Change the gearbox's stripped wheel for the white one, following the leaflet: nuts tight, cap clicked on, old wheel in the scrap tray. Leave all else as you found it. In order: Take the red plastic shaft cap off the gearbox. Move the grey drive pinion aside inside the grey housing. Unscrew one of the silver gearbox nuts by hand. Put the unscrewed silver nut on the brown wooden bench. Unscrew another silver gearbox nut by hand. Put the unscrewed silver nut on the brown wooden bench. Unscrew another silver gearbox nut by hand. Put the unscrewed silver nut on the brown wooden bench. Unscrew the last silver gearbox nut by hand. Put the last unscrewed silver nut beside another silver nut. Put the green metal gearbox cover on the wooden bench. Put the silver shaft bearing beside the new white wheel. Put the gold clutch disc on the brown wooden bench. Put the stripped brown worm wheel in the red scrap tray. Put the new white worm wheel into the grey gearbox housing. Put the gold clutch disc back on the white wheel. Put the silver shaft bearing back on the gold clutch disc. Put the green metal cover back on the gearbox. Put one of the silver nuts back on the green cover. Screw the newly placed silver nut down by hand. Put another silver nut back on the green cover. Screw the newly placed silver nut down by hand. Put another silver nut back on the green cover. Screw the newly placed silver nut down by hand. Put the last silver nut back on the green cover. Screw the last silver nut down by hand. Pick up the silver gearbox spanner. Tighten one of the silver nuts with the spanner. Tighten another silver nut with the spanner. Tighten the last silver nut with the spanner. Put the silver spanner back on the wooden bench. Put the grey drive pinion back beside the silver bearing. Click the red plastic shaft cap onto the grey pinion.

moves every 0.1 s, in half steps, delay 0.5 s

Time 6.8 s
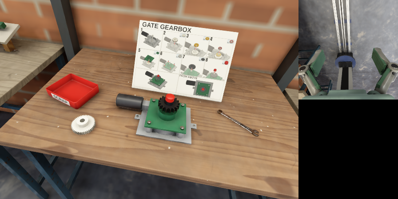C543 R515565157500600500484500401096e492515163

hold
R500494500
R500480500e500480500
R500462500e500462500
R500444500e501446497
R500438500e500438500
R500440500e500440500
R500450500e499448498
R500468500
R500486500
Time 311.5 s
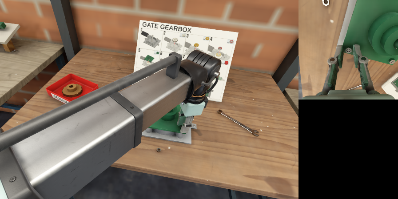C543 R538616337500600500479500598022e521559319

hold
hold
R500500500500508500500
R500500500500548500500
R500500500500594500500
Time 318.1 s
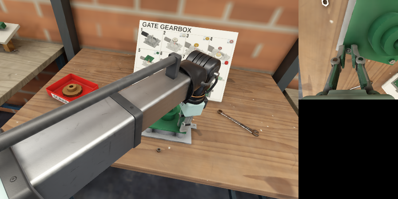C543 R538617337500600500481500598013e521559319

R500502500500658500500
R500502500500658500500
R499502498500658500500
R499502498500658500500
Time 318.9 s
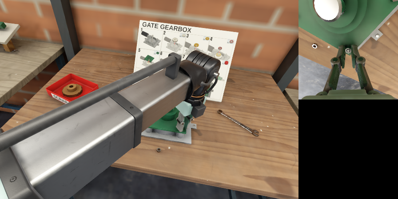C543 R538617337500600500598500520012e521559319

R499502498501658502500
R499502498501658502500
R499502498499658503500
R499502498498658501500
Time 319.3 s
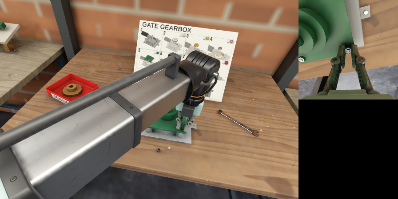C543 R538617337501600500578500438012e520559319

R499502498500658500500
R499502498500658500500
R499502498500658500500
R499502498500658500500
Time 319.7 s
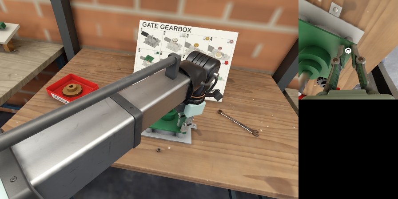C543 R538617337500600500513500401012e521559319

R500502500500658500500
R500502500500658500500
R500502500500650500500
R500502500500610500500
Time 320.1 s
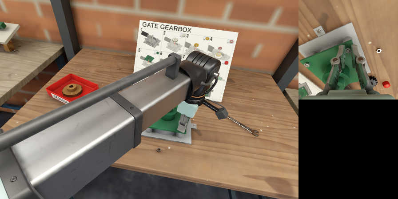C543 R538617337500600500433500426012e521559319

R500500500500564500500
hold
hold
hold
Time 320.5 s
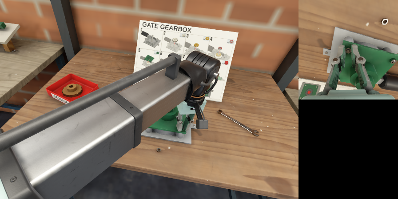C543 R538617337500600500400500503012e521559319

hold
hold
R500500500500500500510
R500500500500500500509
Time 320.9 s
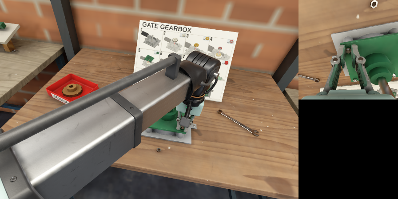C543 R538617337500600500405500530012e521559319

hold
hold
R500500500500474500500
R500500500500428500500
R500500500500384500500
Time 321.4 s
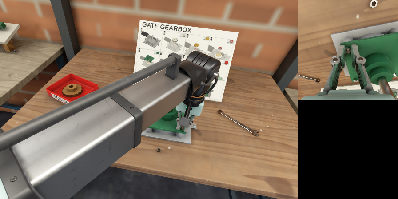C543 R538617337500600500405500531022e521559319

R500500500500356500500
R500500500500346500500
R500500500500342500500
R500500500500342500500
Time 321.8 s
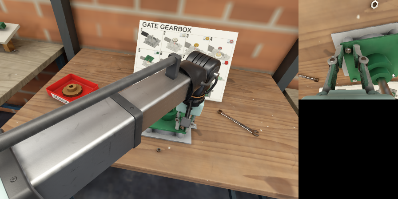C543 R538617337500600500401500510022e521559319

R500500500500342500500
R500502500500342500500
R500502500500342500500
R500500500500342500500
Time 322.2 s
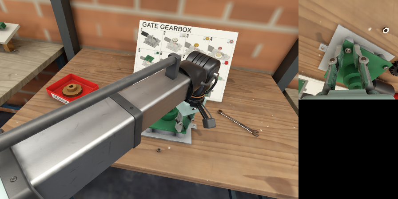C543 R538617337500600500419500442022e521559319

R500500500500342500500
R500500500500342500500
R500500500500342500500
R500500500500342500500
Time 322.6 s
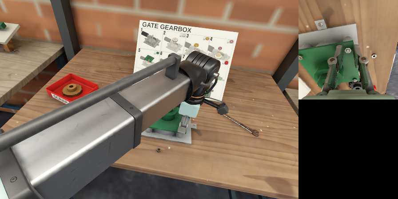C543 R538617337500600500493500400022e521559319

R500500500499342498500
R500500500499342498500
R500500500499342498500
R500500500500342500500
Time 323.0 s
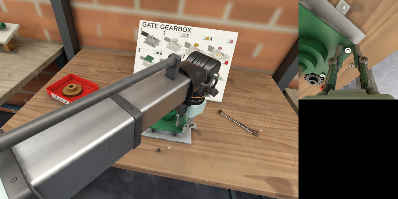C543 R538617337500600501579500438022e521559319

R500500500500342500500
R500500500500342500500
R500500500500342500500
R500500500500342500500
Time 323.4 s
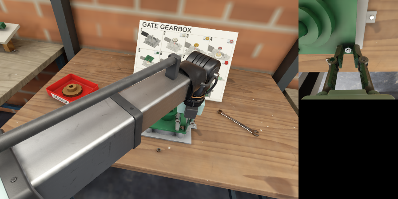C543 R538617337500600500598500521022e521559319

R500500500500342500500
R500500500500368500479
R500500500500414500500
hold
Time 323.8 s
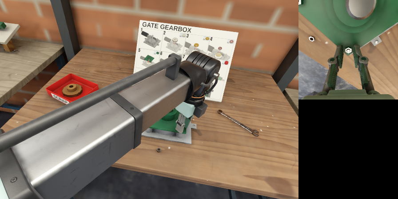C543 R538617337500600500556500583022e521559319

hold
hold
hold
R500500500500526500500
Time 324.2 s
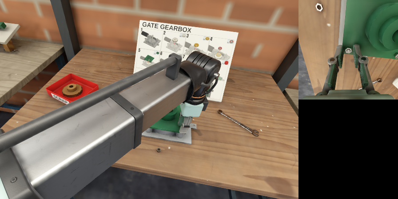C543 R538617337500600500482500598013e521559319

R500500500500572500500
R500500500500616500500
R500500500500642500500
R500500500500652500500
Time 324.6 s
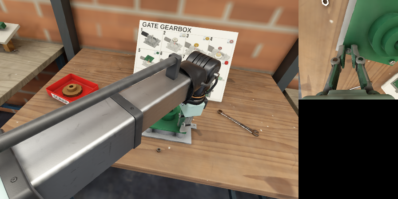C543 R538617337500600500479500598012e521559319

R500500500500654500500
R500500500498656501500
R500500500498656501500
R499500498500656500500
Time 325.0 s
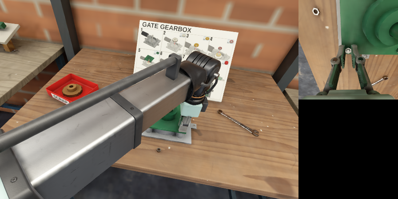C543 R538617337500600500528500596012e521559319

R499500498500656500500
R499500498500656500500
R499500498500658500500
R499500498500658500500
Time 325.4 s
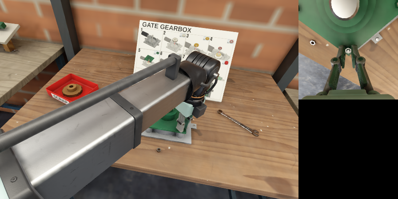C543 R538617337500600500591500542012e521560319

R499500498500656500500
R499500498501656502500
R499500498501656502500
R499500498501658502500
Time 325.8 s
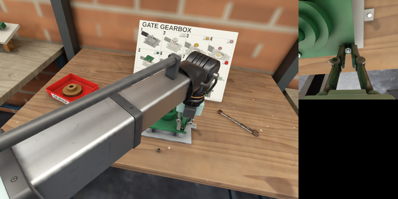C543 R538617337500600500591500458012e521560319

R499500498500658500500
R499500498500656500500
R499500498500656500500
R499500498500630500500
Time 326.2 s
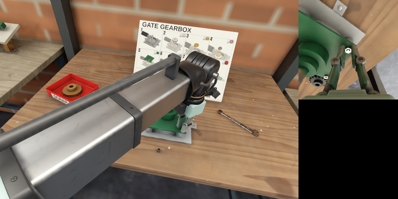C543 R538617337500600500527500404012e521560319

R500500500500586500500
hold
hold
hold
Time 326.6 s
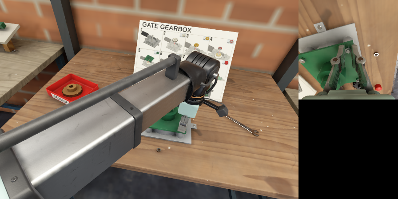C543 R538617337500600500444500417012e521560319

hold
R500500500500502500511
hold
hold
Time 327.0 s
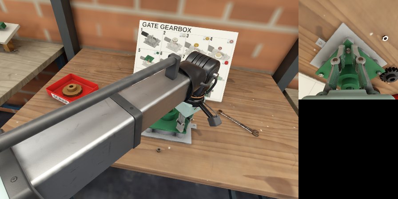C543 R538617337500600500418500443013e521560319

hold
R500498500
R500482500
R499468498500494500500
R495460496500466500500
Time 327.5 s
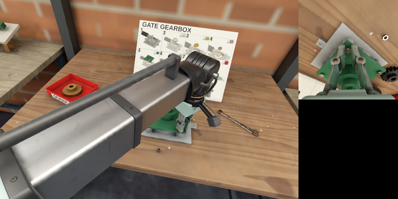C543 R538617337500600500418500443022e521560319

R490464492500434500500
R479474483500402500500
R466486472500380500500
R451498461500364500500
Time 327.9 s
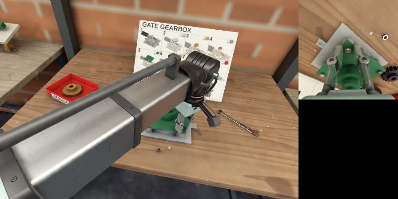C543 R538615337500600500418500443024e521558319

R441510453498352501500
R436524450498346501500
R436534450498346501500
R441540453500350500500
